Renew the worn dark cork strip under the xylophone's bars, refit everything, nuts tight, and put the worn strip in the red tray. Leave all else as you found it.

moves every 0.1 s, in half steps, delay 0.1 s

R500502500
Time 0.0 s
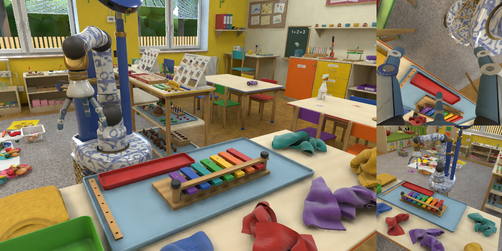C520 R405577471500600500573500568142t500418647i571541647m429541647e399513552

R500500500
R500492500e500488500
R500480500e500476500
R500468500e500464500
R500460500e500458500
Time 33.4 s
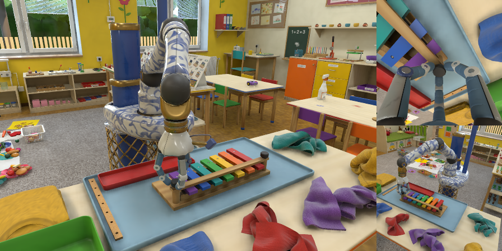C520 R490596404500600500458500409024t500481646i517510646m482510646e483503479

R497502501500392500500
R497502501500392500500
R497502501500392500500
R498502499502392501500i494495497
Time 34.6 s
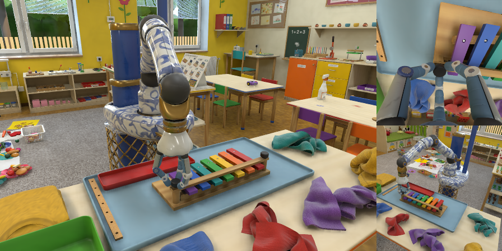C520 R490596404500600500592500539024t500481646i517510646m482511646e466502475

R500502500500390500500
R501502498500392500500e484504496
R500502500500394500500
R500502500500394500500
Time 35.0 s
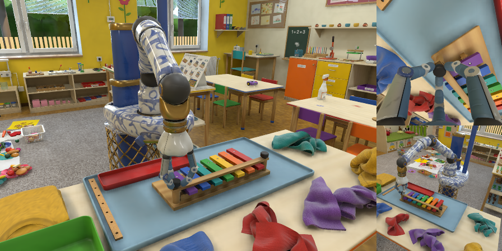C520 R490596404500600500535500594024t500481646i517510646m482510646e462504474

R500502500500424500500
R500502500500464500500
Rt500503499i497496499m506498498
hold
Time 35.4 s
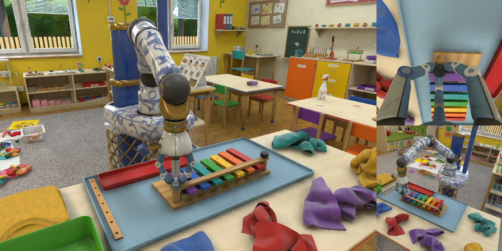C520 R490596404500600500491500600024t500481646i517510646m482510646e460504473

Rm505498498
R500502500500502500500t500501499i498499499m502499499
R500502500500506500500t500500499i500500499m499500500
R500502500500520500500t500499500i501501500
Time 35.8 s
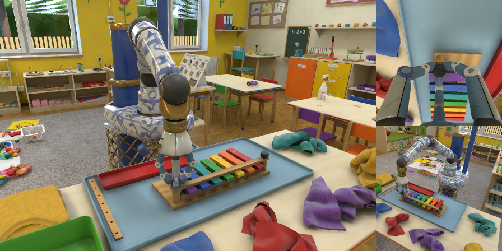C520 R490596404500600500492500600025t500480646i518510647m482510646e460504473

R500502500500540500500t500499500i501501500m498501500
R500502500500568500500t500498500i502501500m498501500
R500502500500592500500t500497500i502501500m498501500
R500502500500606500500t500497500
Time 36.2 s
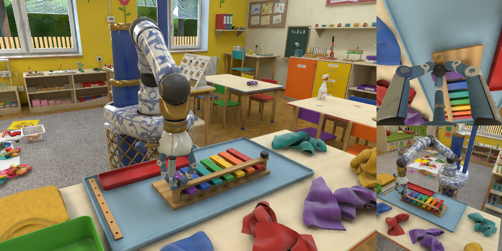C520 R490596404500600500529500596029t500478646i519511646m479511646e463503474

R500502500500612500500i501501500
R499502502500612500500i501501500
R499502502500612500500t500499500i501501500
R502502501500612500500
